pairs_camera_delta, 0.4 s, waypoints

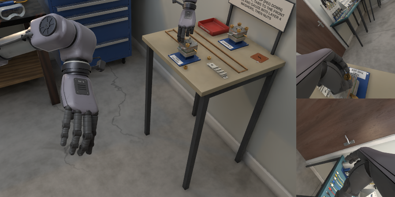R -172 85 660, -38 87 31, 56 49 -67, 96, tips 15 -12 123, 26 105 124, 5 106 125, -16 106 122, -40 102 103. L 164 -299 1389, -3 74 67, 22 -65 73, 20, tips 15 -29 124, 22 -64 125, 5 -64 125, -12 -41 60, -27 -38 54. Base. Camera 797, 3 -75 -66

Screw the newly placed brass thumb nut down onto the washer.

R: position x=+0 y=+0 z=+0 rotation rx=-0.1 ry=+0.0 rz=+0.0 thumb thumb_x=+0 thumb_y=+0 thumb_z=+0 | L: position x=+0 y=+1 z=+0 rotation rx=+1.2 ry=-31.4 rz=-28.7 grip=+1 thumb thumb_x=+0 thumb_y=+0 thumb_z=+0 index index_x=+0 index_y=+0 index_z=+0 middle middle_x=+0 middle_y=+0 middle_z=+0 ring ring_x=+0 ring_y=+1 ring_z=+6 little little_x=+0 little_y=+0 little_z=+4 | base forward=+0 left=+0 turn_left=+0.0
